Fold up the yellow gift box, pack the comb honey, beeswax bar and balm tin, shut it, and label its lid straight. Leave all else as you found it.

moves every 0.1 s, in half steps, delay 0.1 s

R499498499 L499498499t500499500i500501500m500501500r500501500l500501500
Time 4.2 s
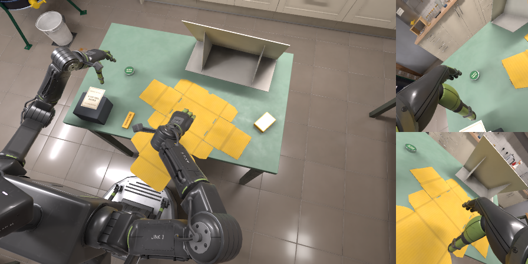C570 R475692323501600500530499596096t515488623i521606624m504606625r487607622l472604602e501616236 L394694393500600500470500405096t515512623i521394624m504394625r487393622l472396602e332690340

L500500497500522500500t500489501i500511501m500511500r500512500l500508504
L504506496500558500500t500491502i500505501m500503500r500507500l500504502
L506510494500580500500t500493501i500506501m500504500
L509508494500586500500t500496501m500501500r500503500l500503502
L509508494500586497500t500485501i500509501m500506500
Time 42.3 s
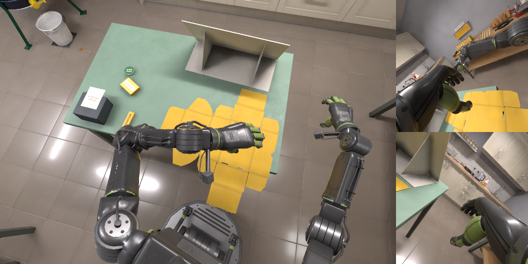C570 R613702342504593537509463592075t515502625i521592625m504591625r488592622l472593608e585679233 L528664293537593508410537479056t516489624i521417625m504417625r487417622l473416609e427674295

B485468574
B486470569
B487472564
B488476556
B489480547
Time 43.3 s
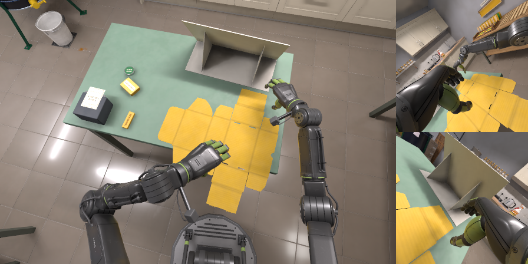C570 R569702359490593536475463589075t515502625i521592625m504591625r488592622l472593608e583679246 L508665283531593521423537448056t516489624i521417625m504417625r487417622l473416609e413674252

hold
hold
hold
hold
hold
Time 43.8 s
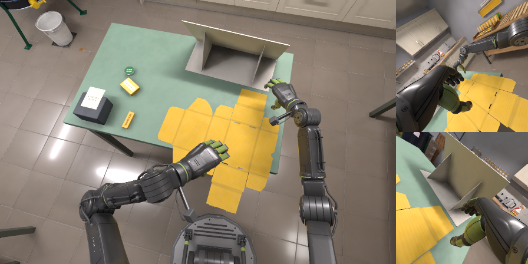C570 R569702359490593536475463589075t515502625i521592625m504591625r488592622l472593608e583679246 L507664283531593521423537448056t516489624i521417625m504417625r487417622l473416609e413674252

L500506497
R494498500 L499548499
R492498500500498500500 L499594499
R493498499 L497614497
L496616496
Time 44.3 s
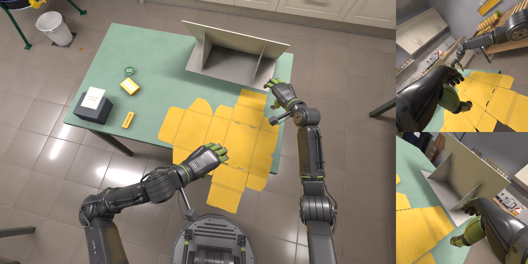C570 R568702359490593536474463589075t515502625i521592625m504591625r488592622l472593608e582678247 L507679283531593521423537448056t516489624i521417625m504417625r487417622l473416609e409683243

L497616497
L500608497
L500564497
L500518497
hold
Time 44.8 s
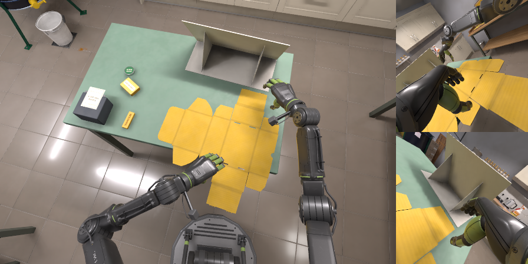C570 R568702359490593536474463589075t515502625i521592625m504591625r488592622l472593608e582678247 L506703282531593521423538448056t516489624i521418625m504417625r487417622l473416609e406691231

L500498497
hold
hold
R497496497
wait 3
R503534497 L501534499
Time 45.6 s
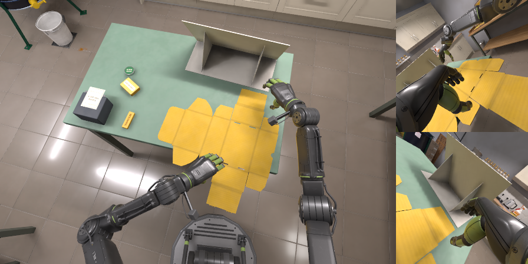C570 R567702359490593536474463589075t515502625i521592625m504591625r488592622l472593608e582678247 L506704282531593521423538448056t516489624i521418625m504417625r487417622l473416609e406691231

R504566496 L503566500
R503568494 L503568500
R501548496 L501554499
R501532496 L500542497
R503522497 L500530497
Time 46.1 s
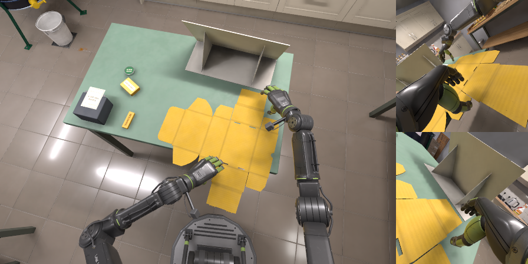C570 R568716359490593536474463589075t515502625i521592625m504591625r488592622l472593608e580682245 L507719283531593521423537448056t516489624i521418625m504417625r487417622l473416609e407696225

L500514497
R500502497
L500498500
hold
Rt500500499
hold
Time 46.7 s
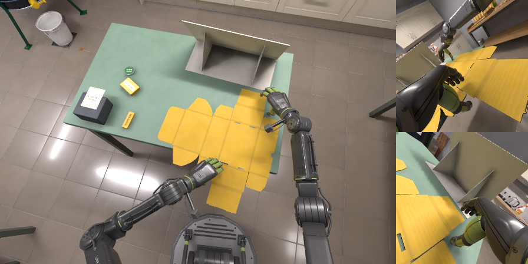C570 R568718359490593535474463589074t515502625i521592625m504591625r488592622l472593608e580682245 L507722283531593521423538448056t516489624i521418625m504417625r487417622l473416609e407696225

R494502494 L507498501
R486502489 L517498506
R485500479t501500500 L514498506
R496500470501498501500 L503498503
R506500463501496501500t502498501 L493498501500502500500
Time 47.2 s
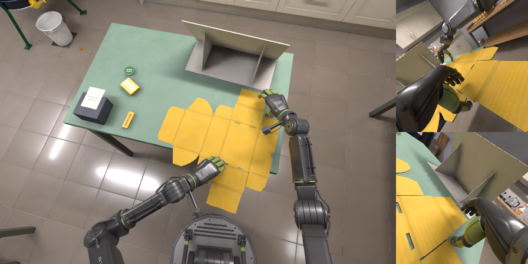C570 R566718355489593536473463589072t514504624i521592625m504591625r488592622l472593608e581686242 L509722284531593521423538448056t516489624i521418625m504417625r487417622l473416609e409697226

R512500460500494500500 L489498500
R517500455500494500500 L486498500500504500500
R522502445500494500500t502495500 L483498503500504500500t499499500
R526502435499492501500 L480498505500504500500
R526502429499490501500t501494499 L482498507500506500500
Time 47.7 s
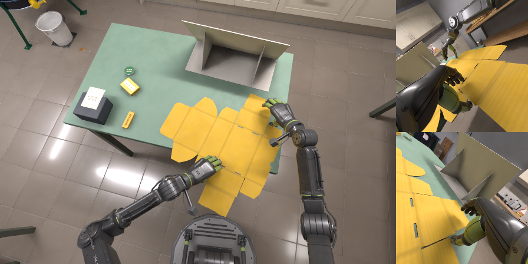C570 R570718344488593536469462587071t515505625i521592625m504591625r488592622l472593608e587693233 L505722285532593520422537450057t515490624i521418625m504417625r487417622l473416609e406694226

R526502427500490500500t501494499 L484498510500506500500
R526502427500490500500 L487498513500504500500t500498500
R523504427499490501500t501495499 L489498514500504500500
R520506427499490501500 L491496517500506500500
R519510425499490501500t501494500 L493498521500506500500t500498500
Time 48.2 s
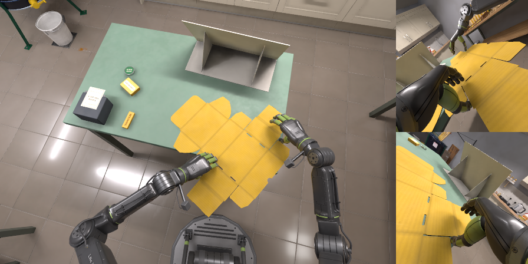C570 R578718323484592535461462584073t515504624i521592625m504591625r488592622l472593608e600700214 L501722289533593518419537455057t515489624i521418625m504417625r487417622l473416609e402688230

R519514425499490501500 L497498523500506500500
R515512427500490500500 L501498524500504500500
R513502425500490500500 L505496528501504499500
R511500425499490501500t501500500 L510494530501506499500
R509498427500490500500t500501500 L514492531500506500500
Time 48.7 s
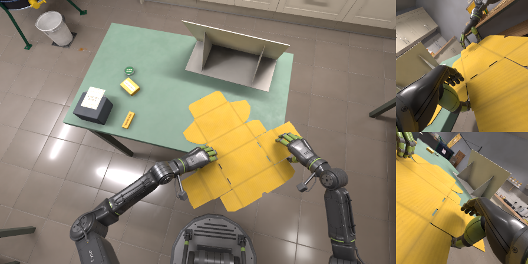C570 R582721303481593533453462580079t516498624i521592625m504591625r488592622l472593608e609701196 L502721296534593516417538459056t515489624i521417625m504417625r487417622l473416609e404686235

R508498428500490500500t500502500 L518490536501506501500t501498500
R506498427500488500500t500503500 L522488540500506500500
R503498426499488501500t500503500e516492439 L529490541500506500500
R499498428499488501500t500503500 L536494546500506500500
R495500432500488500500t500503500 L543498550503506500500
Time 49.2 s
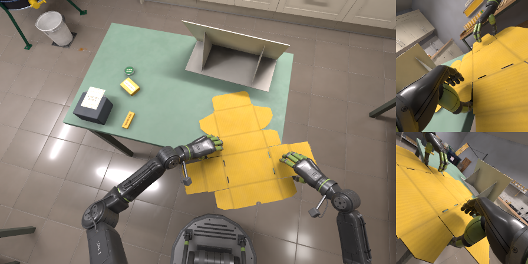C570 R583720283477592531445462574076t515501624i521592625m504591625r488592622l472593608e615699179 L509719307534593513414537463068t523500624i521417625m504417625r487417622l473416609e414685245

R496500439499488499500t500501500 L550502554503508500500t495485500
R499502453497490500500 L555506553t487479501
R502504470499492501500 L555504547506504494500t479470502
R506504480499494501500 L552500544510504493500t470463503
R507504485499496501500 L555498544511504492500t464455503
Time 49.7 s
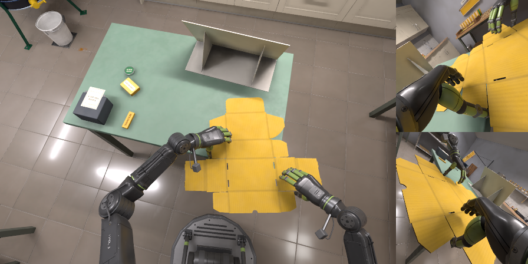C570 R582720269476593529438462569077t514500624i521592625m504591625r488592622l472593608e617696168 L517720314531595508412532466087t549519616i521418625m504417625r487417622l473416609e427684253

R506504492499496501500t501503501 L549496541t458449503
R504504510499500501500t501505501 L504504507499500501500t453453506i500488500m500488500r500488500l500492499 B500500500
Rt500502500 Lt490502499l500489498
Lt501522504l500491498
L490498490503500497500t505529504
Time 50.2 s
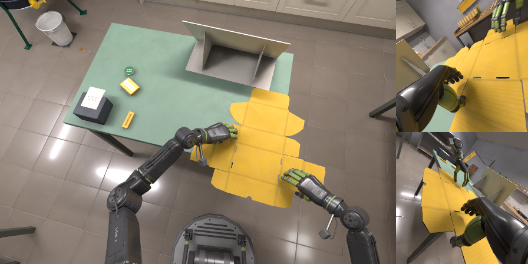C570 R583721270475593528438462569074t515503624i521592625m504591625r488592622l472593608e617695167 L521720317530595506411530466055t507477622i521406626m504406625r487405622l472405607e430683255

Lt508531501
L494512497t508530499
Lt509529497
R499496501 L493516496t508527496
R500470497 L489494494t507524495
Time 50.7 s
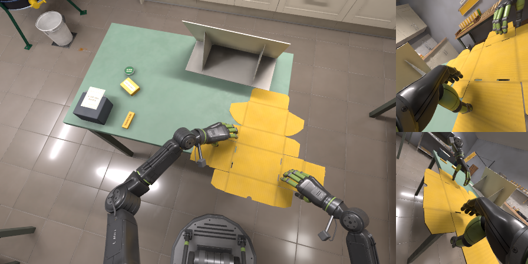C570 R583721269475593528438462569074t515503624i521592625m504591625r488592622l472593608e617695167 L520718317531595507411531466078t515498625i521406625m504406625r487405622l472405607e429682255

R501438496 L484462496t506521495
R500414494 L490420501t501506498
R500404494 L497400500t496489502
R500432497 L499430499t495484503
R499474499 L499472499
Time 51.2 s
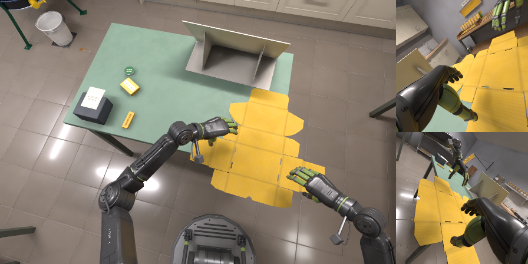C570 R583701269475593528438462569074t515503624i521592625m504591625r488592622l472593608e624688170 L518701316530595507411531466087t516507623i521406625m504406625r487405622l472405607e426676258

R499496499 Lt499493501
hold
L497498497
hold
R496498499
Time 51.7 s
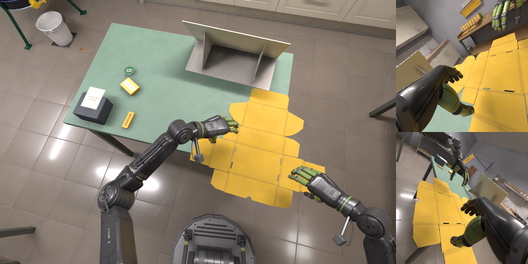C570 R583701269475593528438462569074t515503624i521592625m504591625r488592622l472593608e624688170 L518701316530595506411531466080t515501624i521406625m504406625r487405622l472405607e426676258

R476500501504500501500
R441502502513500507500e486516497
R407496502520498517500e483520494
R390486496524496521500e479522493
R397478489522498523500e479522493
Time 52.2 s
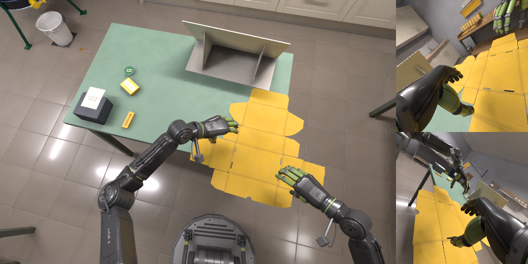C570 R565700270465585539442447562074t515503624i521592625m504591625r488592622l472593608e620692169 L518701316530595506411531466080t515501624i521406625m504406625r487405622l472405607e426676258

R427480488515498519500e483516494
R465488493508498509500e492508497
hold
hold
hold
R495512469 L528516483504524510500
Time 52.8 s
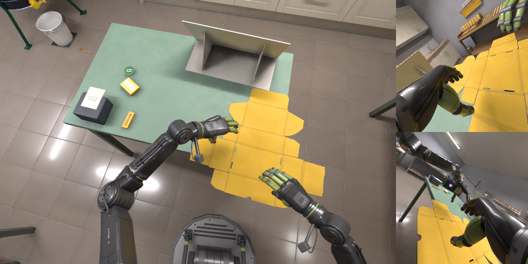C570 R555697268458579545446438557074t515503624i521592625m504591625r488592622l472593608e618694168 L518701316530595506411531466080t515501624i521406625m504406625r487405622l472405607e426676258

R492526438 L557534469508546523500
R492532426 L570538462510554527500
R492528432500502500500 L567538462510556527500
R495516458 L565538464511556526500
L561536468510550524500
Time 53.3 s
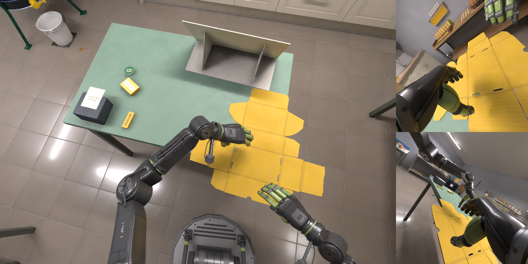C570 R554704253458579545446438558074t515503624i521592625m504591625r488592622l472593608e615690149 L534711308512599504401511510080t515501624i521406625m504406625r487405622l472405607e450672264

R497500500 L537522481506530514500
hold
hold
hold
L497498497500500500500
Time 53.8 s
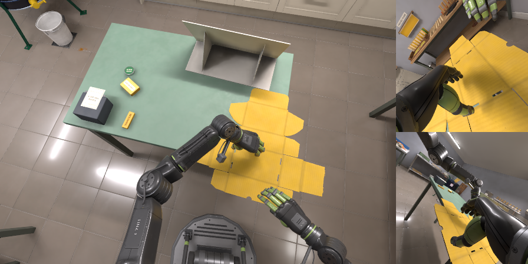C570 R554705253458579545446439558074t515503624i521592625m504591625r488592622l472593608e615690149 L540715305504600506404502529080t515501624i521406625m504406625r487405622l472405607e458670265

hold
hold
hold
hold
L499496499
Le509514494
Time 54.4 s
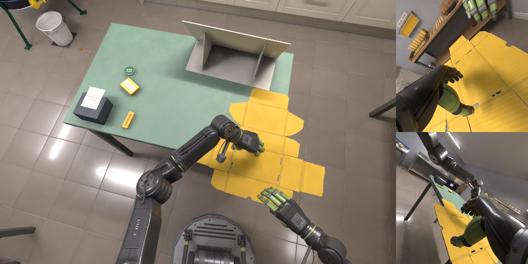C570 R553705253458579545446439558074t515503624i521592625m504591625r488592622l472593608e615690149 L540715305504600506404502529080t515501624i521406625m504406625r487405622l472405607e458670265

L499498499e516528487
Le520530483
R497498500 Le521526485
Le523526483
hold
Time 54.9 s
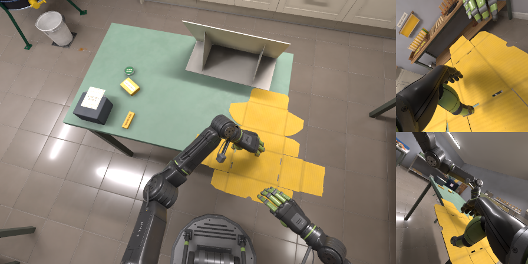C570 R553705253458579545446439558074t515503624i521592625m504591625r488592622l472593608e615690149 L540715305504600506404502529080t515501624i521406625m504406625r487405622l472405607e463677261

hold
hold
Re482516496
Re455538491
Re439550492
